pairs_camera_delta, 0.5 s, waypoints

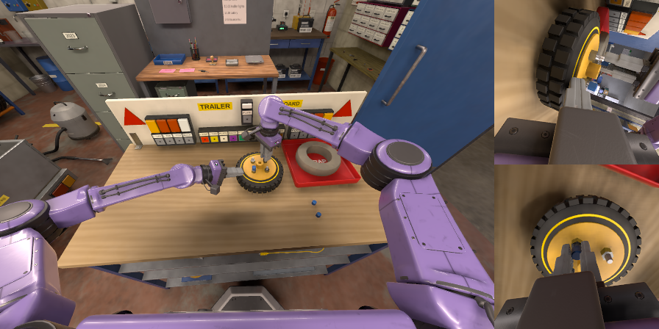R 76 -34 673, 0 67 75, 55 62 -56, 15. L -30 28 649, 85 -4 53, 33 -74 -59, 0. Base. Head -1 48. Camera 568, 0 -67 -74

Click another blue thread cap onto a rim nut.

R: position x=+0 y=-2 z=+0 rotation rx=-0.1 ry=+0.0 rz=+0.0 grip=-15 | L: position x=+0 y=+3 z=+5 rotation rx=-0.4 ry=-0.4 rz=+0.6 grip=+1 | base forward=+0 left=+0 turn_left=+0.0
